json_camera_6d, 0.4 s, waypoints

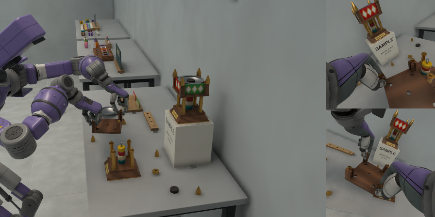R -293 61 1462, -3 83 56, 100 -1 6, 5, tips 16 32 124, 16 58 125, 6 45 64, -10 43 56. L -195 18 1566, -1 97 24, -100 1 -7, 4, tips 17 -34 124, 18 -61 125, 7 -46 63, -10 -43 55. Base. Camera 833, 2 -92 -40
{"right": {"position": [-0.293, 0.061, 1.462], "rotation": [-0.059, -0.556, 0.829, 0.998, -0.009, 0.064], "gripper": 0.005, "thumb": [0.016, 0.032, 0.124], "index": [0.016, 0.058, 0.125], "middle": [0.006, 0.045, 0.064], "ring": [-0.010, 0.043, 0.056]}, "left": {"position": [-0.195, 0.018, 1.566], "rotation": [0.071, 0.236, -0.969, -0.997, 0.010, -0.070], "gripper": 0.004, "thumb": [0.017, -0.034, 0.124], "index": [0.018, -0.061, 0.125], "middle": [0.007, -0.046, 0.063], "ring": [-0.010, -0.043, 0.055]}, "base": [0.000, 0.000, 0.000]}

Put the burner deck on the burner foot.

{"right": {"position": [-0.331, 0.071, 1.365], "rotation": [0.103, -0.549, 0.830, 0.995, 0.064, -0.082], "gripper": 0.000, "thumb": [0.017, 0.052, 0.116], "index": [0.020, 0.038, 0.117], "middle": [0.006, 0.045, 0.063], "ring": [-0.010, 0.043, 0.056]}, "left": {"position": [-0.215, 0.035, 1.453], "rotation": [-0.097, 0.227, -0.969, -0.994, -0.061, 0.086], "gripper": 0.000, "thumb": [0.018, -0.053, 0.117], "index": [0.019, -0.041, 0.118], "middle": [0.007, -0.046, 0.062], "ring": [-0.010, -0.043, 0.055]}, "base": [0.000, 0.000, 0.001]}
